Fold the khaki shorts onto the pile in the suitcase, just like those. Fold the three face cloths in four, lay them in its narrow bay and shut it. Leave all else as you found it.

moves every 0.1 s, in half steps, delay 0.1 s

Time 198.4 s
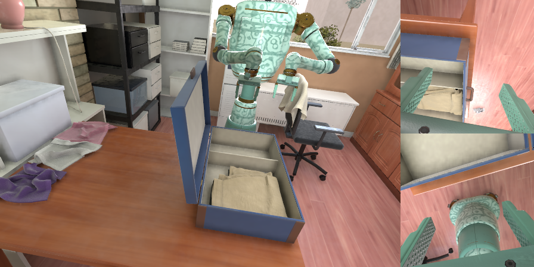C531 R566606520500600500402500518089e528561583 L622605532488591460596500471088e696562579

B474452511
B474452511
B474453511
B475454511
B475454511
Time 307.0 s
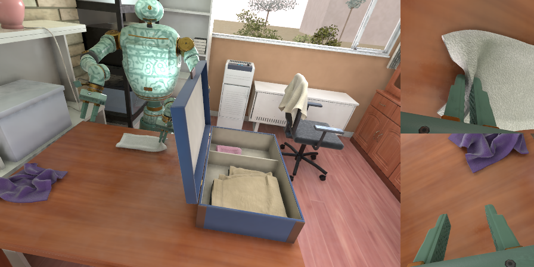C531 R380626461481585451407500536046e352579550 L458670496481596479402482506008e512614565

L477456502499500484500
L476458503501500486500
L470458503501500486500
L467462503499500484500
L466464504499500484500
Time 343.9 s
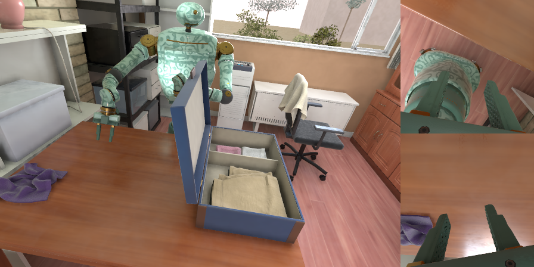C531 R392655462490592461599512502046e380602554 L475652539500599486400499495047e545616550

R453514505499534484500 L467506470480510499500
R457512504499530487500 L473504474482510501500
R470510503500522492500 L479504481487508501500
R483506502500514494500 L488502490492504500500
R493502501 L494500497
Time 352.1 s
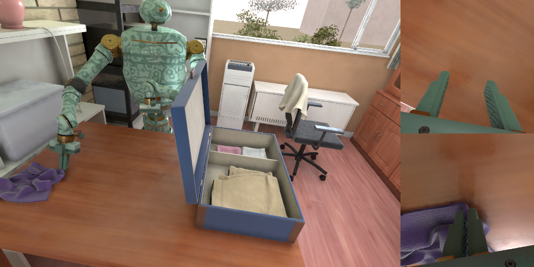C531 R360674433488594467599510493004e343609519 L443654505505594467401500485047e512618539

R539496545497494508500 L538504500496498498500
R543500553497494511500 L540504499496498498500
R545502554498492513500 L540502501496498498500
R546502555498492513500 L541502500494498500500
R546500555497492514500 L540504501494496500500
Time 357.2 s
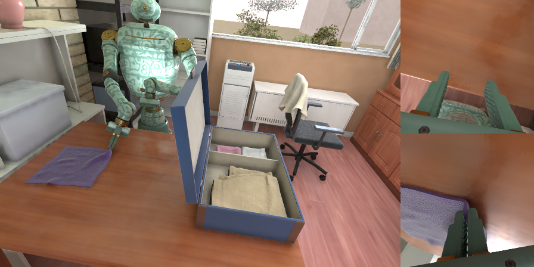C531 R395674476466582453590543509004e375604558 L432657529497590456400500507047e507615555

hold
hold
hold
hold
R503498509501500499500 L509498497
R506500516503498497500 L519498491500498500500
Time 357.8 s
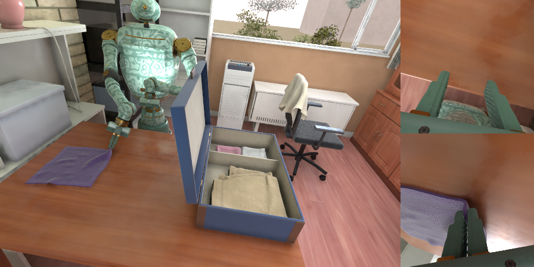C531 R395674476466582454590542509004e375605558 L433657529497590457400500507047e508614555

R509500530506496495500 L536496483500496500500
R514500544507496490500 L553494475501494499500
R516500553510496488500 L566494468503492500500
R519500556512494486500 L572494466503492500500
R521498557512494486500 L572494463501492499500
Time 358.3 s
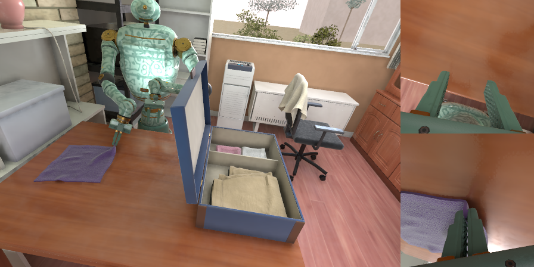C531 R399674486474587458593534514004e364613563 L445656523499591458400500502047e520608557

R520498560512494486500 L568494461501492499500
R519500559512494486500e471526524 L557494458500490500500
R519500559512494486500e472524523 L546494452500490500500
R518500557512496486500e476522525 L527496444499492499500
R519500556512496486500 L511498438497492500500
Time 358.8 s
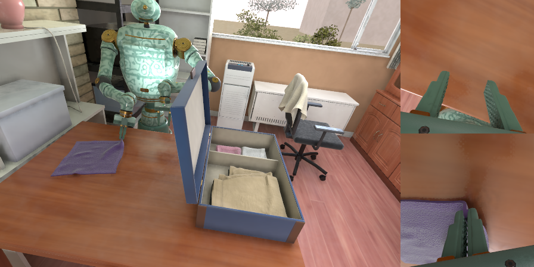C531 R403673501487593466595521522004e356621569 L461655512503591459400500494047e528601559

R518500554512496486500 L494500432497490500500
R519500553510494488500 L484500427497490500500
R517500550510494488500 L474500425496490498500
R517498547510496488500 L470500424494490500500
R514498542509496489500 L467502429494492500500
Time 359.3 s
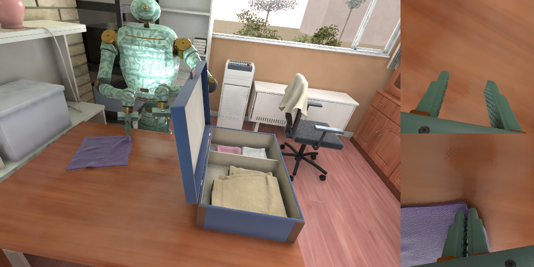C531 R408673515499597475596508527004e353626576 L458656494507590457401501485047e518603551

R511500536506496492500 L461502435494492500500
R509500524504498493500 L455504443494492500500
R505500517504500496500 L450506449494494500500
R504498510503500497500 L445506453496496498500
L444508457496496498500
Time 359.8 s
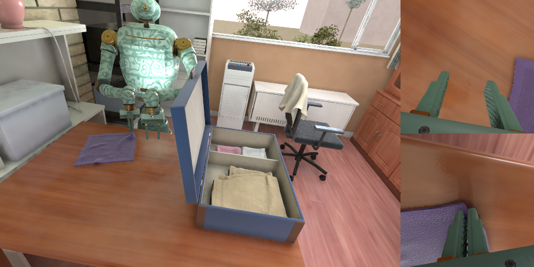C531 R410673522505598479596501529004e351628579 L449657479510589455402500479047e504604544

L439508458494494500500
L439508461494494500500
L442506464494496500500
L450506467
L464504476497498500500
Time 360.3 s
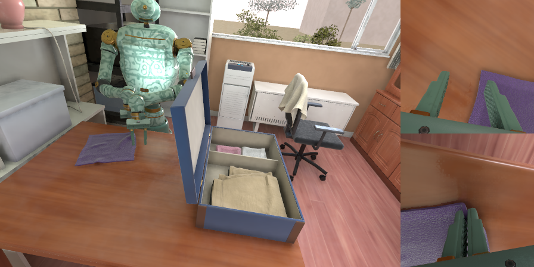C531 R410673522506598480596501529004e351628579 L433659467513587453403500474047e480603538

L476502486497498500500
hold
hold
hold
L499500501
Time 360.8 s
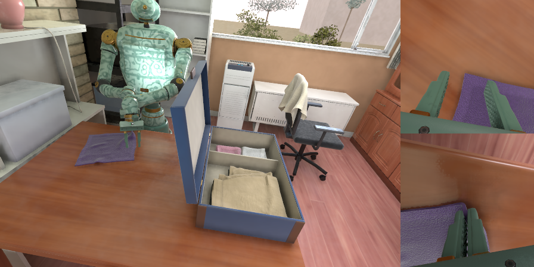C531 R410673522506598480596501529004e351628579 L429660464513587452404500473047e476602538

hold
L497506500503502503500
L496514498507502504500
L493526496512504508500
L489536494517506509500
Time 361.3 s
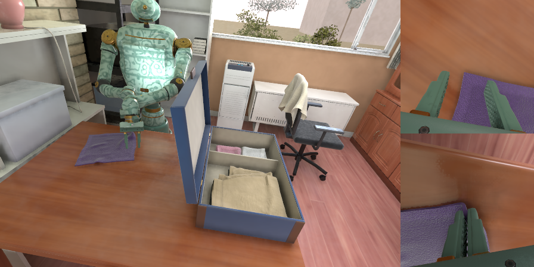C531 R410673522506598480596501529004e351628579 L428661464512588454403499474047e475602538

L489542494515506508500
L490542495512504508500
L493538498508502506500
L497532500
L500520500
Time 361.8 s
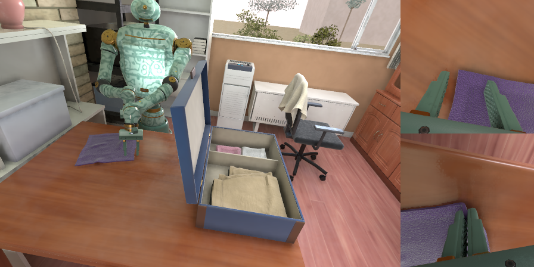C531 R410673522506598480596501529004e351628579 L425672462503594465403495478047e464600539

L500512500
hold
hold
hold
L501500501
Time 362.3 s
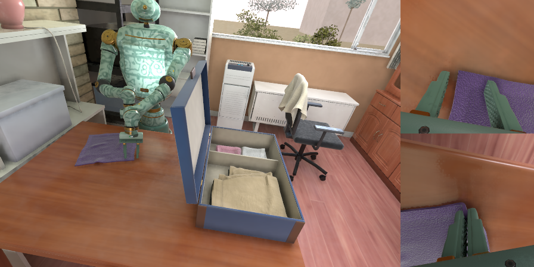C531 R410673522506598480596501529004e351628579 L425675462503594465403495478047e461600539

L501502501
L500504500
L500504500
L500504500
hold
hold
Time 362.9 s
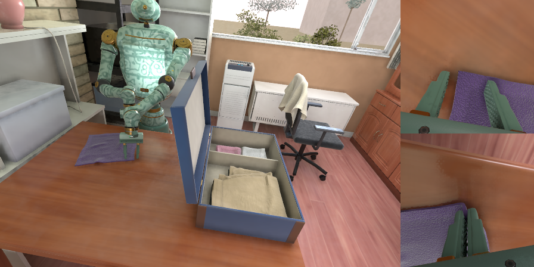C531 R410673523506598480596501529004e351628579 L425676462503594465403495478047e460600539

hold
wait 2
L499504501501500501495
L494504500
R500500500 L490502498500502503494
L487502498
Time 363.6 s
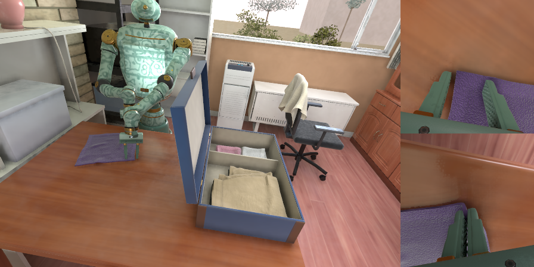C531 R410673523506598480596501529004e351628579 L424676462503594466403495478037e457599540

L493502498498500504495
L493502498
L496504498500500503495
L493502498
L493502498499500501494
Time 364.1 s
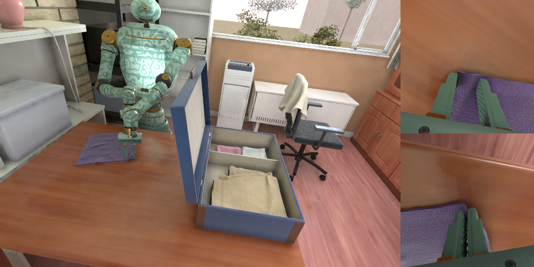C531 R410673523506598480596501529004e351628579 L423676462501594466403493478027e455598540

L493502498
L494502500500500503495
L494502500500500503500
L494502500500500503495
L494502500
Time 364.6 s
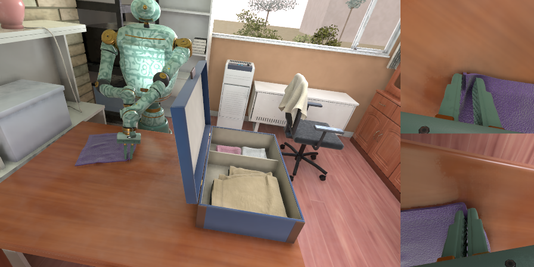C531 R410673522506598480596501529004e351628579 L421676461499594465403491479011e452597540

L496502501499500501497
L494502500499500501500
L497504500500500503500
L499504501500500503500
L500502503
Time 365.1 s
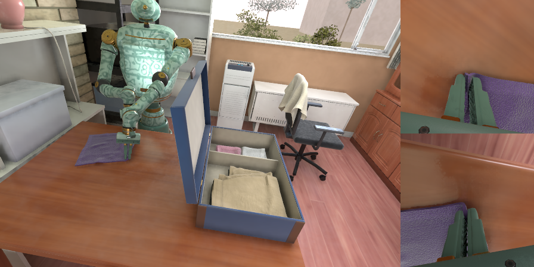C531 R410673523506598480596501529004e351628579 L420676461497593464403488479008e451596541

hold
hold
hold
hold
R500496500 L501498501
R497494500501502499500 L500492503500500497500
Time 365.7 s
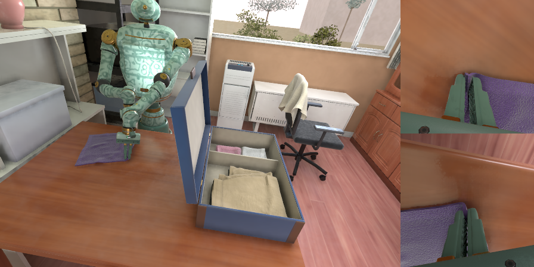C531 R410673522506598480596501529004e351628579 L420676461497593464403488479007e454598540

R493488498501504501500 L500484503502500496500
R489480497503506503500 L499474501502500493495
R489474494503504503500 L503466500502498493500
R489472491504502504500 L508462500500494494500
R489468485503496506500 L516460499499490496500
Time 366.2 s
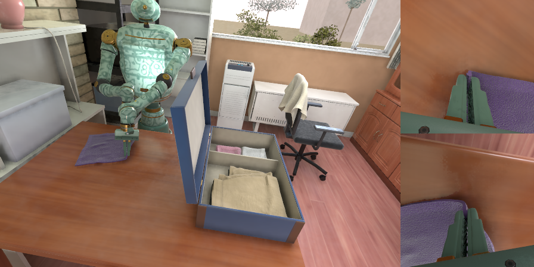C531 R407668521502598482597502526004e352627577 L421669461502594465403493477004e459597538

R489462483503490506500 L523458498497486497500
R490456477504484507500 L531454495496480498500
R490454474504478507500 L540454496494476500500
R491454470501474507500 L544454495494472503500
R491452470501472507500 L545452496494470503500
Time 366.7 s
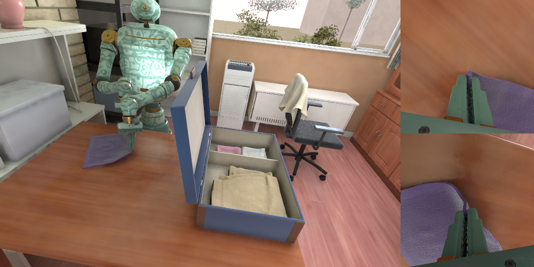C531 R405657514499599484591507541004e353621569 L430657460509592462409492459004e471598536

R492454474500472508500 L545454502493470504500
R494456476498472510500 L544456509491472505500
R495462480495472510500 L542462516491472505500
R498464483494472508500 L539464521493472507500
R499466487493472510500 L536468530493472510500e551506508
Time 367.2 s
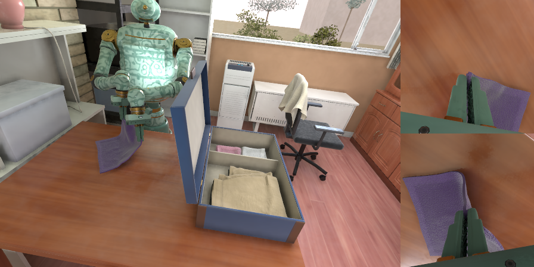C531 R404646508496598481577515562004e353614563 L441646462515589458423484439004e485600537

R500468492491472511500 L536470535493472510500
R502470493488472511500 L535470541491472511500
R500472492488474511500 L534472539491472511500
R500472492490474510500 L534472539491472511500
R502472493490472510500 L534474539493472510500
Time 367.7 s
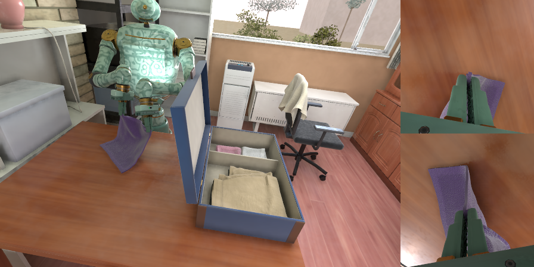C531 R404639505493596472560527576004e353611561 L449639471517587454440472425004e496602540

R502470493490472510500 L532472541493472510500
R502470493488472511500 L532472541491472511500
R503470492487474509500 L534472539491472511500
R503470492488474508500 L534472539492472512500
R502470496491474508500 L531472539494474511500
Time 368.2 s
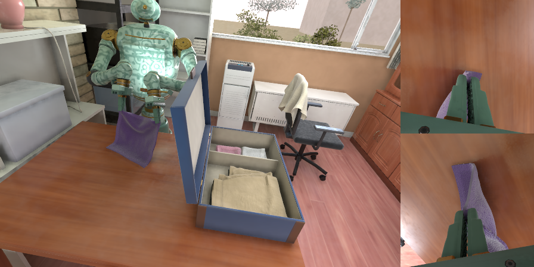C531 R404630503494591459535540585004e350608559 L459630482521584451465459416004e508604546

R503468500494474508500 L528470542497476511500
R504466504496476507500 L527468546501480513500
R507462510498480504500 L524466546505484514500
R508460517504484502500 L519464547509488516500
R509458522508486500500e489464480 L515460549514492517500e550442498
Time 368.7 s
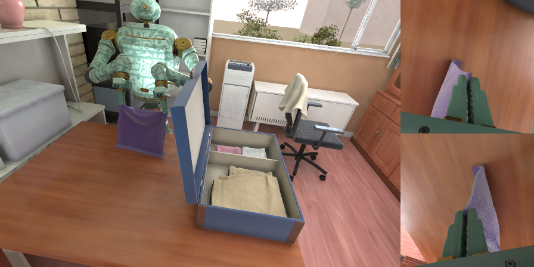C531 R406621504498590457516543589004e348604556 L466622494518587454484456412004e517600549

R508458526510486499500e478448474 L512458551516496518500e552434498
R506458527511488498500e473436474 L511458553518496519500
R506460527514490498500e475434476 L508460550518496519500
R506464524511490498500e484448482 L507464543515498516500
R505474517509492497500 L506474530511498512500
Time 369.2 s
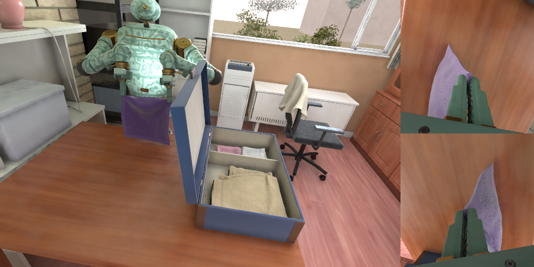C531 R407611510503593464508535593004e344591551 L468612505506593464493464407004e527588550

R502484511 L502484520508500509500
R500492506503498500500 L501492510
hold
hold
R500500500
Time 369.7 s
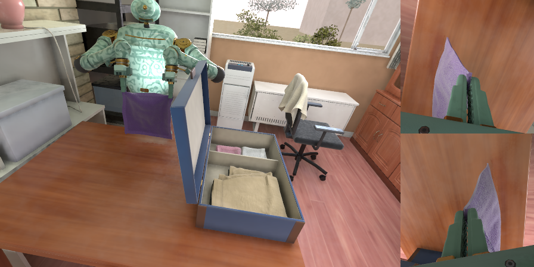C531 R408608512505594467505532594004e342587549 L469609509502595468494468405004e531585552

hold
hold
hold
hold
hold
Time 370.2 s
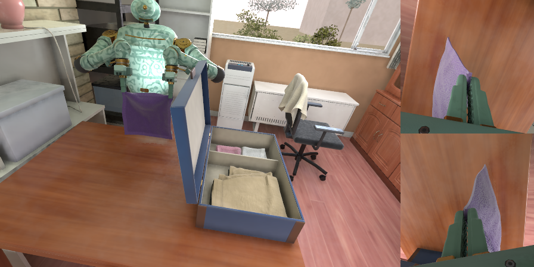C531 R408609512505594467505532594004e342587549 L469609509502595468494468405004e531585552

hold
hold
hold
hold
hold
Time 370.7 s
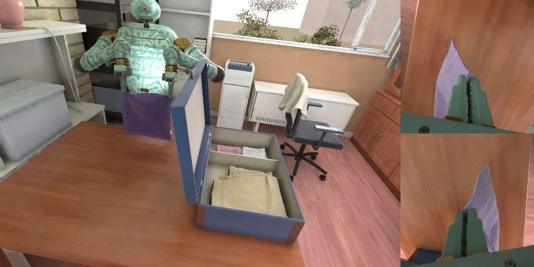C531 R408609512505594467505532594004e342587549 L469609509502595468494468405004e531585552

hold
hold
hold
hold
hold
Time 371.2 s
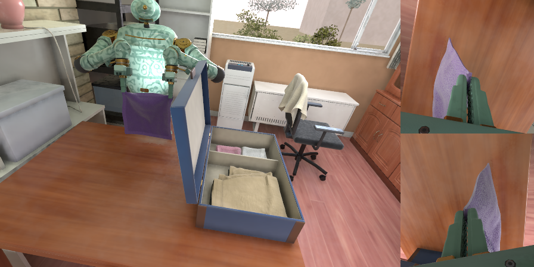C531 R408609512505594467505532594004e342587549 L469609509502595468494468405004e531585552

hold
hold
hold
hold
hold
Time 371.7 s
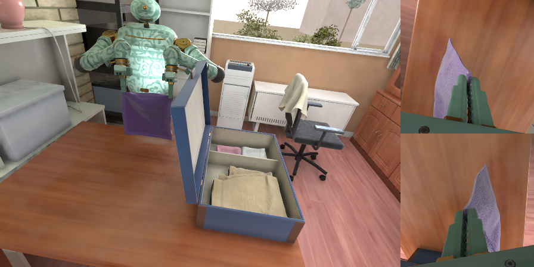C531 R408609512505594467505532594004e342587549 L469609509502595468494468405004e531585552

hold
hold
hold
hold
hold
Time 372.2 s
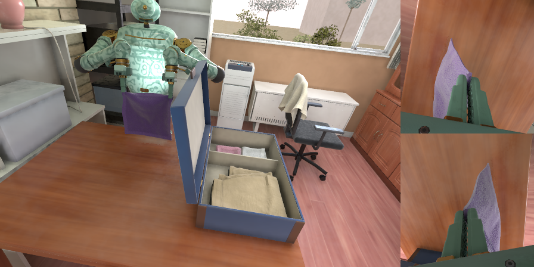C531 R408609512505594467505532594004e342587549 L469609509502595468494468405004e531585552

hold
hold
hold
hold
hold
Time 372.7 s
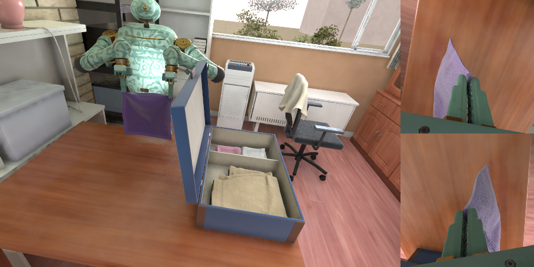C531 R408609512505594467505532594004e342587549 L469609509502595468494468405004e531585552

hold
hold
R500502500 L499502501500498500500
R499508501497500500500 L497508500499498501500
R497516497494498500500 L496516498496498501500
R495522494493498501500 L494522497493500501500
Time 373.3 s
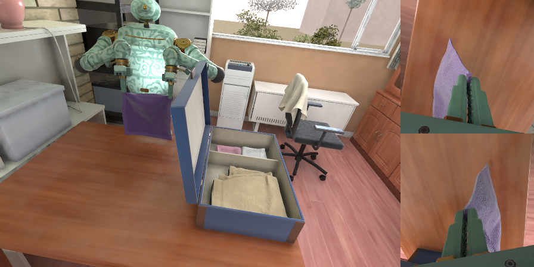C531 R408610512505594466505534594004e342589550 L469610508501594467495467406004e531587553

R493524487490500501500 L495524488490500501500
R494524479490500501500 L494524481490500501500
R495524472490498501500 L495524474490500501500
R495524469492498500500 L495522469490500501500e483538508
R496524466493500501500 L496522463492498500500
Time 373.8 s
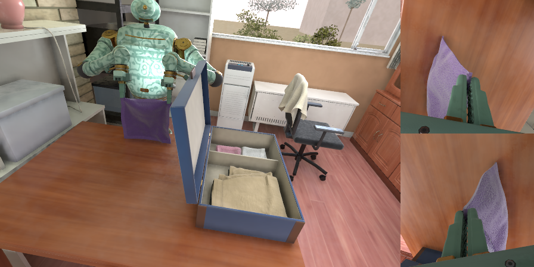C531 R406617507505591459504541591004e343598554 L467617504501592460495460409004e528595555

R496522463494500500500 L496524463494498500500
R497524462 L496526463496500501500
R497528462497500500500 L497528462
R497530462 L496530460
R496532463500500500500 L494532462500500500500
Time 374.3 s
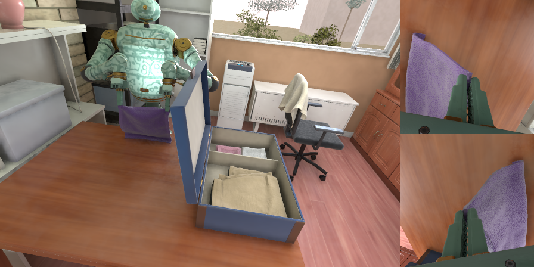C531 R405624497505590457505543590004e346602556 L467624494501590457496457410004e523602555

R496534463503500500500 L496534463501500499500
R496536463504500499500 L497536465504498499500
R497538465507498499500 L497538465506498500500
R497540467507498499500 L497540465506500500500
R497540467507500499500 L497540467506500500500
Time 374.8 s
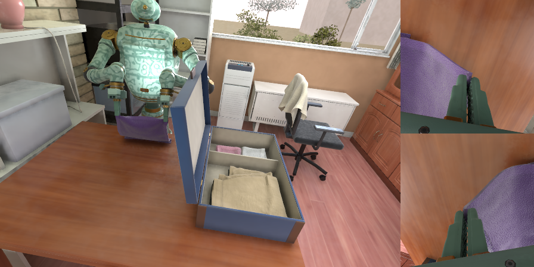C531 R405634487505592462504538592004e350602555 L466634484502592462496462408004e516606552

R497540470507500499500 L497540470508500500500e469514490
R497538473507500499500 L497538473508500500500
R497536476507500499500 L497536476506500500500
R499524482 L498526483504498499500
R500514489503500500500 L499516490
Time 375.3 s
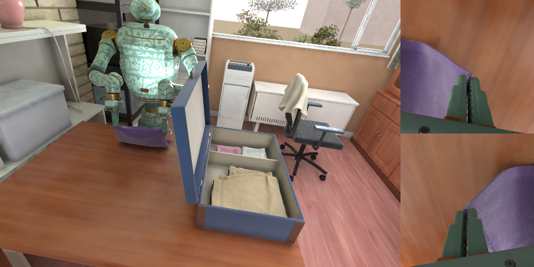C531 R404645479505595468505532595004e356600553 L465645476502595468495468405004e509608550

hold
R499502501 L500500500
hold
L501500501501500501500
hold
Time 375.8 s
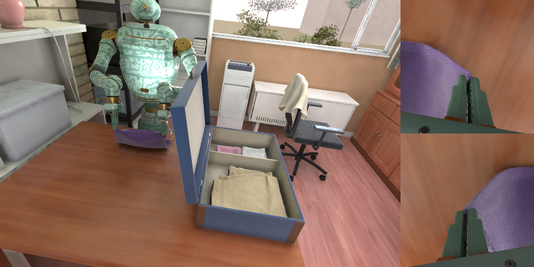C531 R404646478505595468505531595004e357600553 L465646475502595469495469405004e508608549

hold
hold
R499498496 L499498496
R499496490 L499496490
R499494482 L498496483499500499500
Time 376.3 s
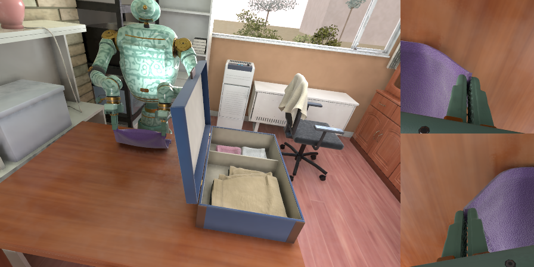C531 R404646477505595469505531595004e358599553 L465646474502595469496469405004e508608549

R498494474499500499500 L498494474497500500500
R496494466497500500500 L497494467
R496496463 L496496463497500500500
R497496462497500500500 L497500462497500500500
R497500465 L496500463
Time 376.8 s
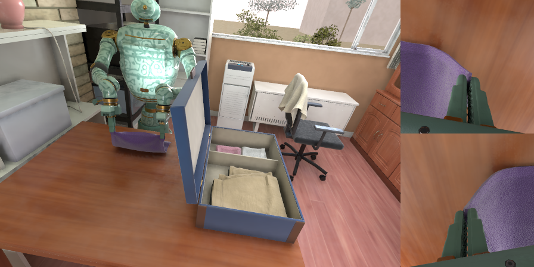C531 R403645469505594468505532595004e365592550 L464646466502595468495468405004e503605545

R496502466497500500500 L496500466497498500500
R497502467496500501500 L497502470
R498500477 L499502479497500500500
R499498487 L499500487
L500500494
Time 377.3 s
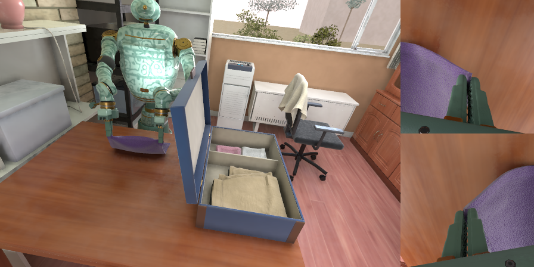C531 R403646462505594466505534594004e377581548 L463647459502594466495466406004e498603541

L499498499499498501500
L500498500
hold
hold
hold
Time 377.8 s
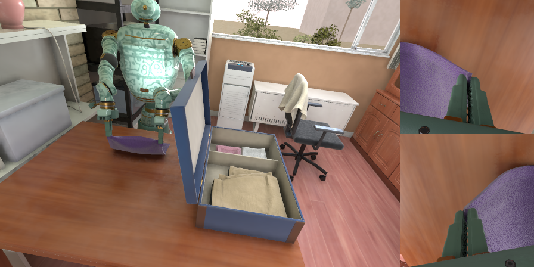C531 R402646462505594466505534594004e379579548 L463647458502594466496466406004e498603541

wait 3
L500498503
R500500506e473522500 L498500507
R498502513 L497500514501500499500
R495506527503498500500 L495502527
R493506539 L494504538503500500500
